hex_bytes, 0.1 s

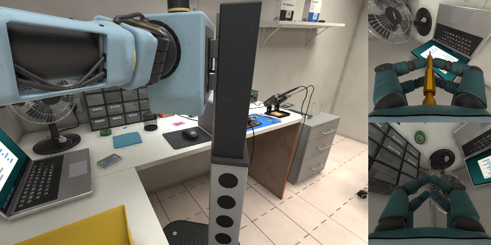R -377 116 886, -56 82 12, -21 0 -98, 0, tips 19 -7 130, 19 6 130, -19 9 130, -19 -7 131. L -455 115 473, -45 72 53, 47 69 -55, 4, tips 19 10 109, 19 -10 109, -19 -6 107, -19 6 107. Base. Camera 1214, -1 39 92, 100 2 0

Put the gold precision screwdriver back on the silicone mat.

86178A8587AA961726FFF8008008008008008008008008008008008007FB802801800800800FFF800800800800800800800800800800800800800800800
